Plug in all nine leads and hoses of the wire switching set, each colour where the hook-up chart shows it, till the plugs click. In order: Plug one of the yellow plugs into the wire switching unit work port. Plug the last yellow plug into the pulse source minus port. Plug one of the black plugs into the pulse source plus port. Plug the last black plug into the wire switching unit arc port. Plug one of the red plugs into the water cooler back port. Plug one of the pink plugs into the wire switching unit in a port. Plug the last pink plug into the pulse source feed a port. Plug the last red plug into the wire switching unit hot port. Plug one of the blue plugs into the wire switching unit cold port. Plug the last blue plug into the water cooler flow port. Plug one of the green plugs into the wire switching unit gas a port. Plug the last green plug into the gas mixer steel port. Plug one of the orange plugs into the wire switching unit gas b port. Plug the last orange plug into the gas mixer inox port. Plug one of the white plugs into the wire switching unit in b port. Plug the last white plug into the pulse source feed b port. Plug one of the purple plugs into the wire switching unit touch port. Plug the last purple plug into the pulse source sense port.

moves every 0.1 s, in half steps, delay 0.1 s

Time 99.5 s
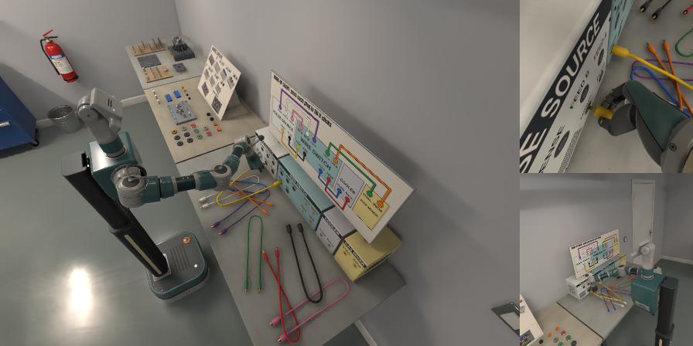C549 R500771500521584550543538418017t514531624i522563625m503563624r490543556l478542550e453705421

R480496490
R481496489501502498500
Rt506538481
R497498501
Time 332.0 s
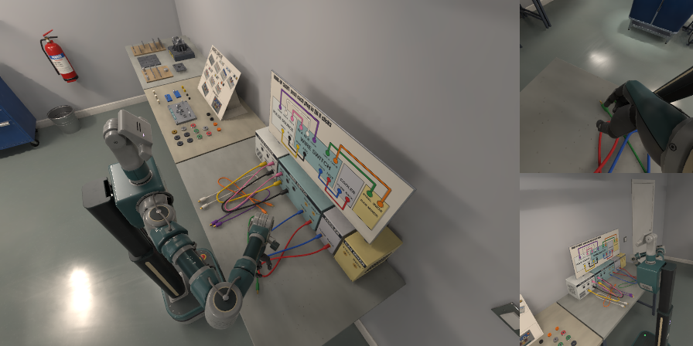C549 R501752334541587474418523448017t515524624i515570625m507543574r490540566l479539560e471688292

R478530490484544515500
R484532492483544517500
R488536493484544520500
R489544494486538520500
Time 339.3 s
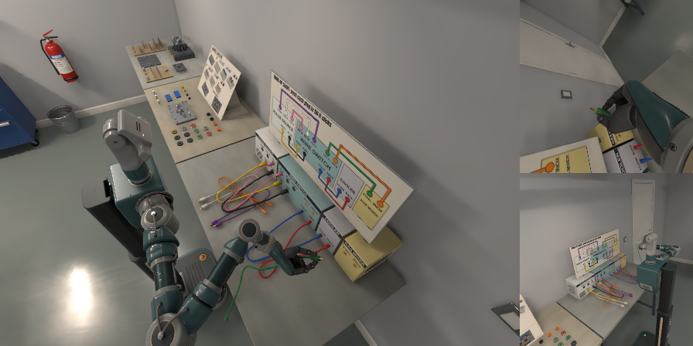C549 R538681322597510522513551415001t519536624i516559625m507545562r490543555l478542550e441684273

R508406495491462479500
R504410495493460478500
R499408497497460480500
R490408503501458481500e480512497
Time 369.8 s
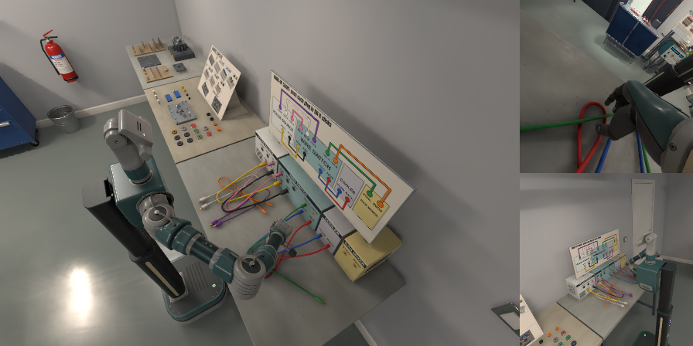C549 R502776348503599488414497449025t515519624i515575626m506543574r490540566l479539560e486688311

R503438497493492495500
R511430493488486493500
R525434484485482490500
R539444476485482490500
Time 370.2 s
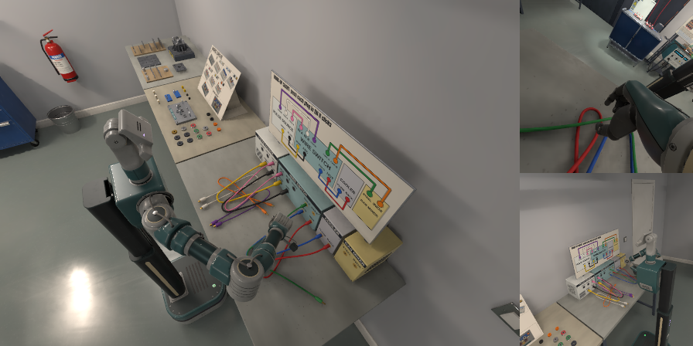C549 R503764347506599484417497444025t515519624i515575626m506543574r490540566l479539560e485684309

R540460474490488492500
R531474480
R518486487
R506494496498500499500
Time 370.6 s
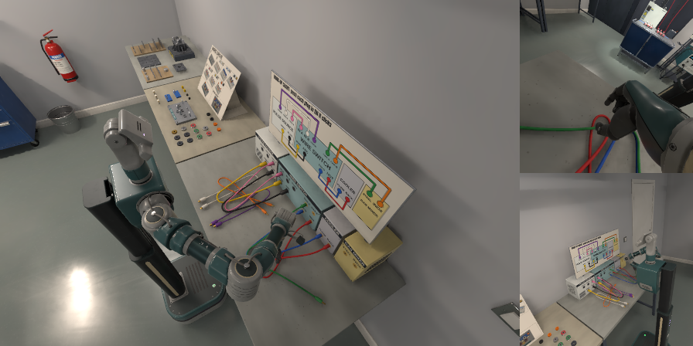C549 R511755342513597479422497437025t515519624i515575626m506543574r490540566l479539560e485681308

hold
hold
R514498492t500505500i500495500
R532498482
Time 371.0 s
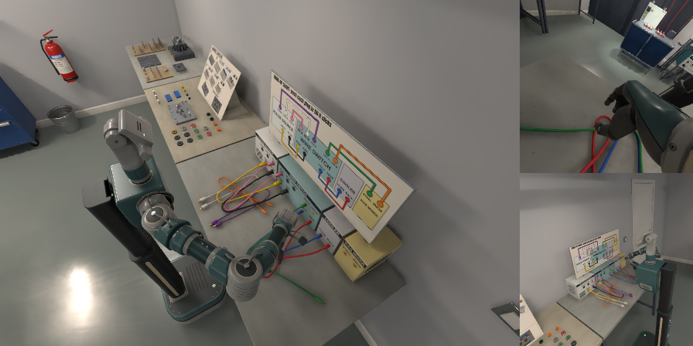C549 R513755341513597478422496438025t515519624i515575626m506543574r490540566l479539560e485681308

R556498470498498499500t500502500i500497500
R572498461497496497500t501509499i502489498m500500498r500501499l500501498e508494514
R585498455492492493500t500501500i500497500m500501500r500501500l500501500e513496522
R593498452487486489500i500501500m500500501e515500527
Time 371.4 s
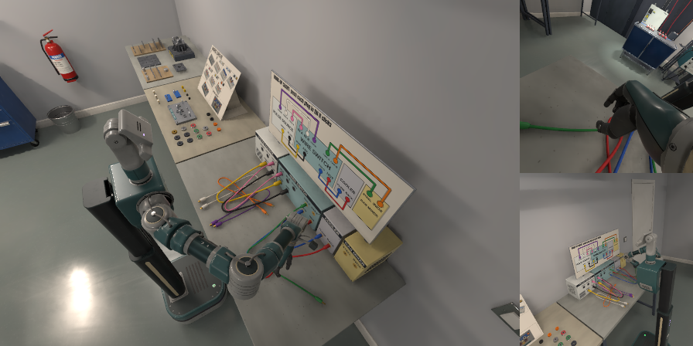C549 R524755335514596477423496437017t515524624i515569625m506543574r490540566l479539559e486681310

R596500448486482486500r500500501e517502530
R596502448485480484500e516500532
R592514449482476478500e515508529
R584532452481474476500
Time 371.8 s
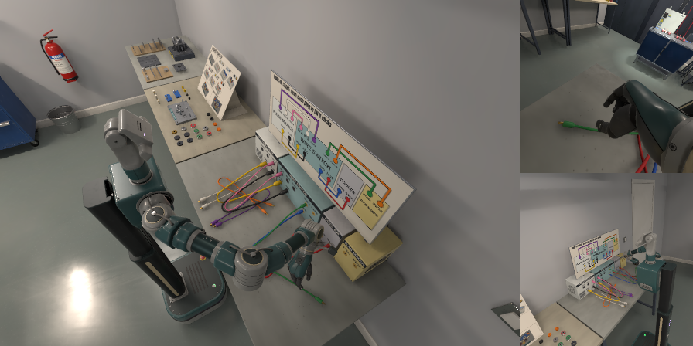C549 R545755324524592471430496429017t515524624i516569625m506543575r490541566l478540560e489680316

R559556467484478481500
R530572483490484486500
R508566495495492492500
R500546500
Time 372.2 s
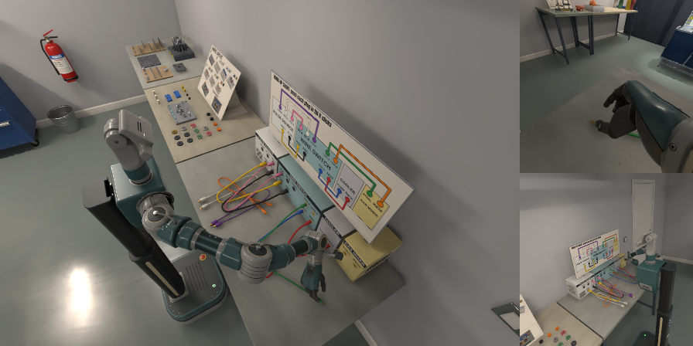C549 R559766316540585466441496420017t515524624i516569625m506543575r490541566l478540560e492686321

R497522501
R495508502
hold
hold
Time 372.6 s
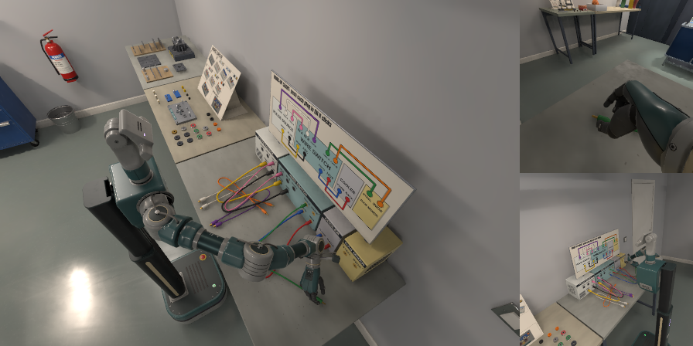C549 R560772316542584465441496419017t515524624i516569625m506543575r490541566l478540560e492690324

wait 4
R497496501
hold
hold
hold
R497508501t500502500i500499500
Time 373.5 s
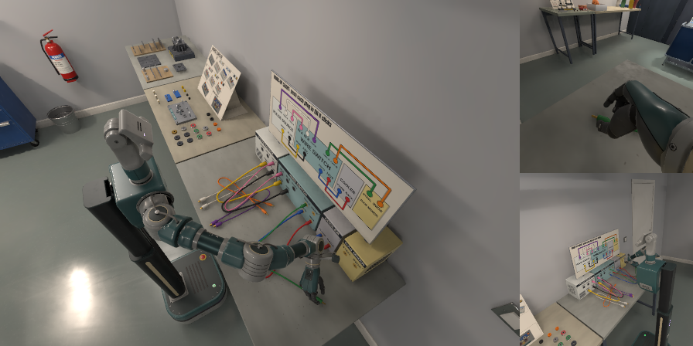C549 R559772316542584466441496419017t515524624i516569625m506543575r490541566l478540560e492690323

R499518502t500508499i500493499m500500498r500500499l501500499
R499526502t500502500i500498500m500500499r500499500l501499500
R497528501t500505499i500495499
R496528500t500498500i500501500m500500501
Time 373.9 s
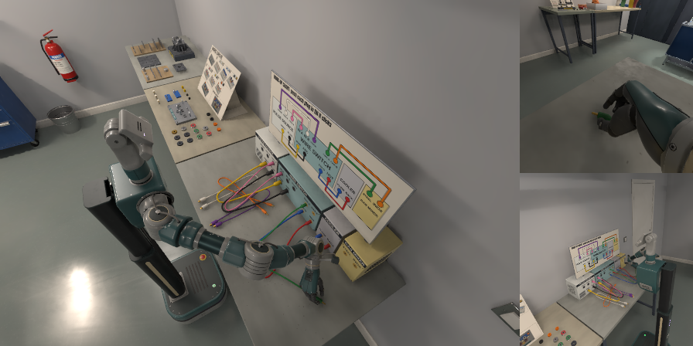C549 R560776316542584465441496419011t515528624i516566625m506543573r490540566l479539559e493692325

R496524500i499501500
R496514500
Rt499498501
hold
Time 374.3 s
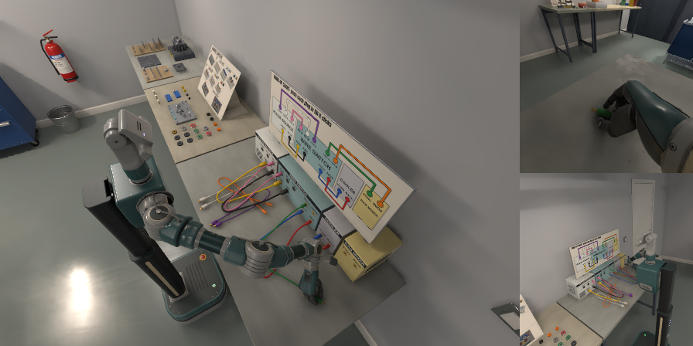C549 R560780316542584466441496419011t517529623i515566625m507543574r490540566l479539560e493695327

Rt497497501
hold
R498504499t496496501
R498506499t497500501i500499501
Rt498502501i500496501
Rt498503500
Rt498504500i501493499
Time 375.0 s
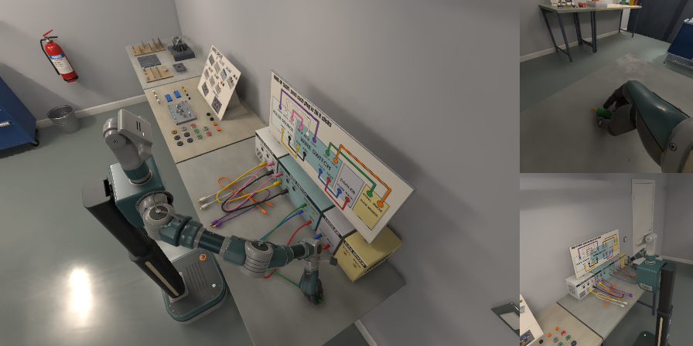C549 R560780317543584466442497419009t517530624i515566626m507543574r490540566l479539560e493695327

Rt498504500i501492499
Rt498504500
Rt498506498i501493498
Rt500522491i504478490m500500497r500501498l500501498
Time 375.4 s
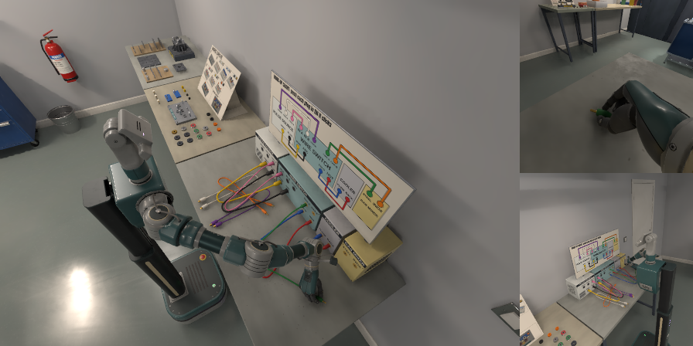C549 R560780317543584466442497419004t517533625i515560626m507543574r490540566l479539560e493695328

Rt502536482i507466481r500500497l500500497
Rt503539479i508464479m500500497r500500497
Rt503539479i508464479m500500497r500500497l501500497
Rt502538480m500500497r500500497
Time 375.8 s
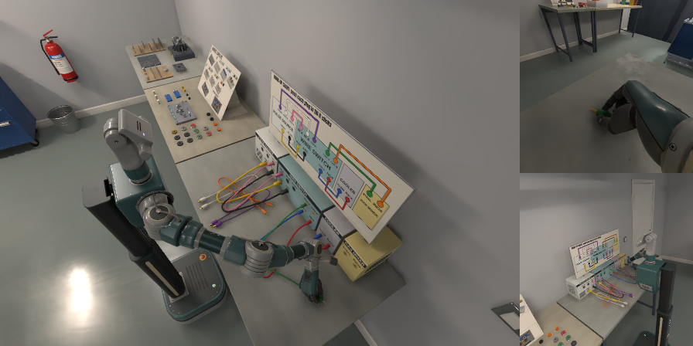C549 R560780317543584466442497419001t518534624i516558625m507543571r490540563l479539557e493695328

Rm500500497r500500497l501501498
R495498496i508464478m500500497r500500497l500500498
R495494496
Rt502538479m500500497r500501497l500500498
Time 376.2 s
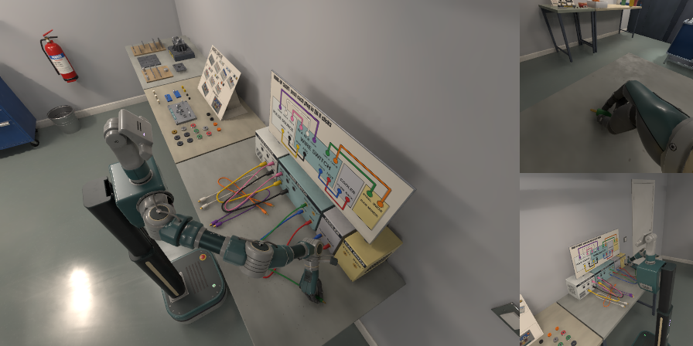C549 R560780316542584466442496419001t518534624i516558625m507544567r491540560l479539554e493695327

R496494500t501532485i506470484m500500497l500501498
Rt500525490i504476490m500500497r500501497l500501498
Rt499518493i503483493m500500497r499501498
Rm500501498l500501499
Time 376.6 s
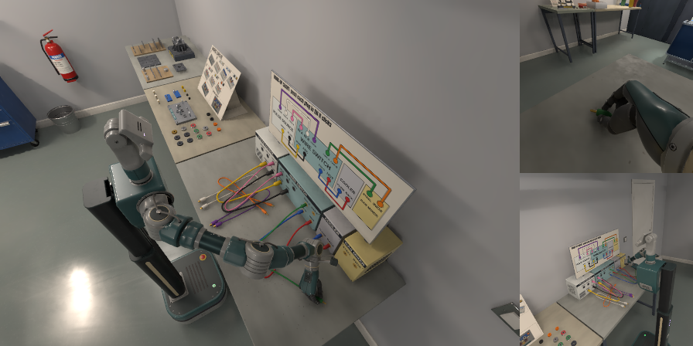C549 R560780316542584466441496419002t517534624i517559626m507544564r491541556l479540552e493695327

R497496501t501518494r499502499
R496480500501498498500
R495458502499494497500e492486471
R498430506498484495500
